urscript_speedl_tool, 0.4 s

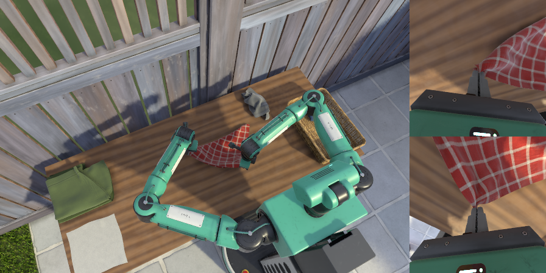R 218 1420 517, 0 100 -1, 34 1 94, 1. L -82 1400 575, -1 100 -1, 99 1 -13, 2. Base. Camera 2326, 1 90 43, 100 -1 0

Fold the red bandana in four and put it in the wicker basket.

speedl(in_tool([-0.051, -0.011, -0.114, 0.00, 0.00, -0.08]), a=5) # right
rq_move(249) # right
speedl(in_tool([-0.026, 0.050, -0.119, -0.01, 0.00, 0.07]), a=5) # left
rq_move(250) # left
set_base([0.000, 0.000, 0.000])
